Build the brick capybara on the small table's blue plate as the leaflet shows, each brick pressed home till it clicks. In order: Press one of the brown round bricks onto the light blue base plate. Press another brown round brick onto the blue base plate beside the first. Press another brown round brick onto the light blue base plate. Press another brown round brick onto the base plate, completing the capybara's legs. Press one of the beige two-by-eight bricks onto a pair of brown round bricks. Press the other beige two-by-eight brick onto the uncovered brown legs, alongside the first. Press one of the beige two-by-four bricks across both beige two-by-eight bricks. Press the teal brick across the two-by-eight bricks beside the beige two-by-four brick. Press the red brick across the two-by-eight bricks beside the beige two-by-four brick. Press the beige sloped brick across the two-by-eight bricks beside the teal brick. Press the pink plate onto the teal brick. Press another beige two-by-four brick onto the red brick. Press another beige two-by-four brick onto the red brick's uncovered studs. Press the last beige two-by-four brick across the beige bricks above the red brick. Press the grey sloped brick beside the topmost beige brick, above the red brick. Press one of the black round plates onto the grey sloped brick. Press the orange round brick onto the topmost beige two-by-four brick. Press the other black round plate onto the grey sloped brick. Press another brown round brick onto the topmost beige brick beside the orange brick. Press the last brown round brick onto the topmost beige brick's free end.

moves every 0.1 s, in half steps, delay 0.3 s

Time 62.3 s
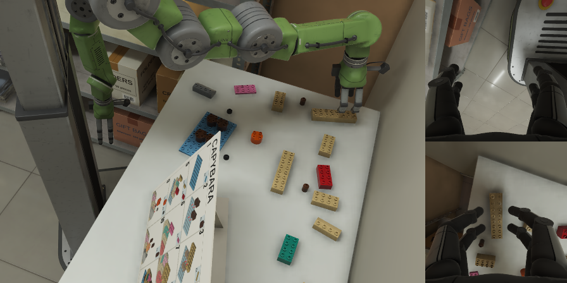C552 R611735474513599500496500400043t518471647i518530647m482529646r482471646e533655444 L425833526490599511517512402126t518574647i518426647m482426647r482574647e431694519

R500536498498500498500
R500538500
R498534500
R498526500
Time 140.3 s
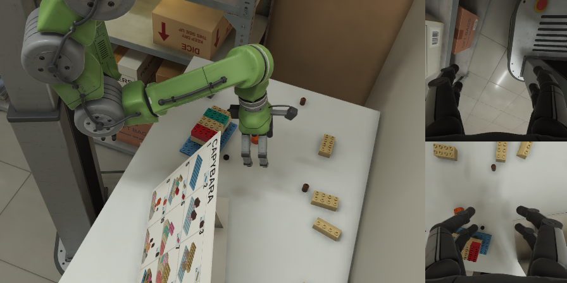C552 R545717416521598495475500403072t518455647i518544646m482544647r482456647e459678409 L431823522491599512508513401126t518574647i518426647m482426647r482574647e436684515

R544506460500558502500
R542504458502558502500
R542500458502556502500
R542494456500556500500
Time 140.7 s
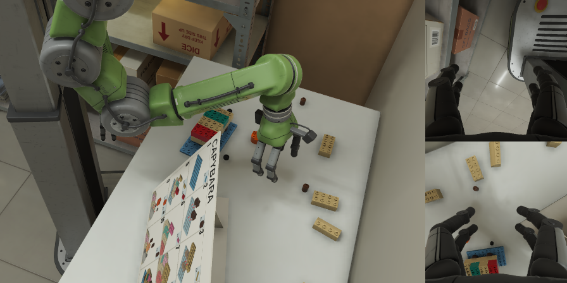C552 R555719407515598487436500423073t518455647i518544646m482545647r482455647e472679411 L431823522491599512508513401126t518574647i518426647m482426647r482574647e436684515

R542490458500556500500
R542486458502556500500
R542482458502558500500
R540480460502558500500
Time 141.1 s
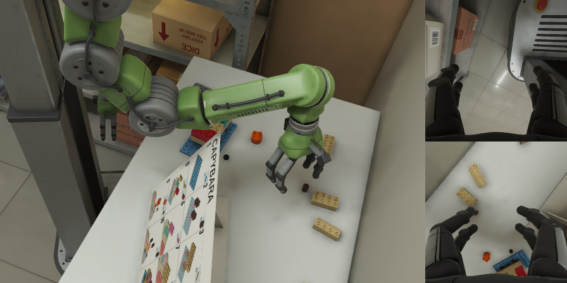C552 R565719398507598483409499458073t518455647i518545646m482545647r482455647e486677410 L431823522491599512508513401126t518574647i518426647m482426647r482574647e436684515

R540482460502556498500
R540484458502556498500 L498500500
R540496460502556498500
R536508464502554498500
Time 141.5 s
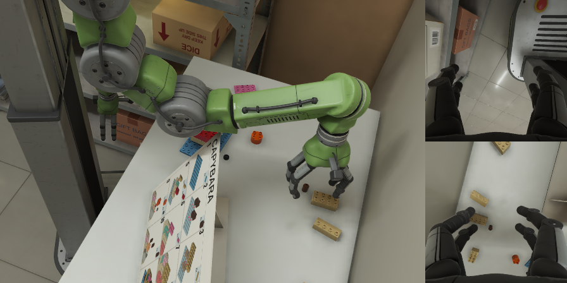C552 R574716389499599484400499501073t518455647i518545646m482545647r482455647e500673407 L431823522491599512507513401126t518574647i518426647m482426647r482574647e436684515

R522518476500544498500
R508522490500532498500
R498514498500516498500
hold
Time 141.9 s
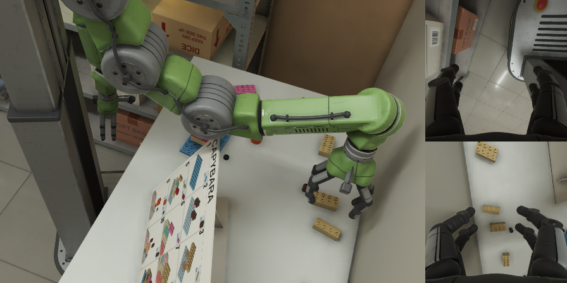C552 R583716380493599487409499542073t518455647i518545646m482545647r482455647e513668402 L431823522491599512507513401126t518574647i518426647m482426647r482574647e436684515

hold
R498498502500500500500
hold
R500498500
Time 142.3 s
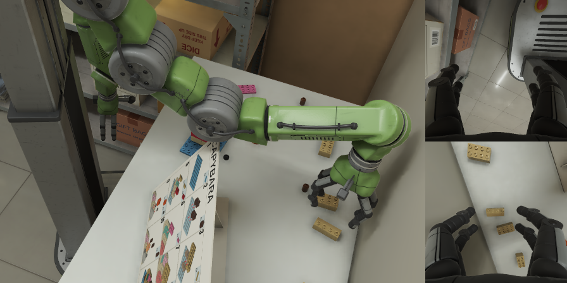C552 R584719379492599489417500555073t518455647i518545646m482545647r482455647e514668401 L431822522491599512507513401126t518574647i518426647m482426647r482574647e436684515

hold
Re498484500
Re496472500 Le500500500
Re496470500
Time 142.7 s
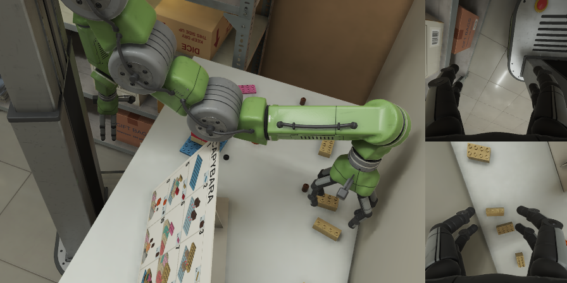C552 R584719379492599489417499555073t518455647i518545646m482545647r482455647e514668401 L431823522491599512507513401126t518574647i518426647m482426647r482574647e436684515

Re496470500
R498498500e498466500 Le494500502
Re498466500
Re498464500
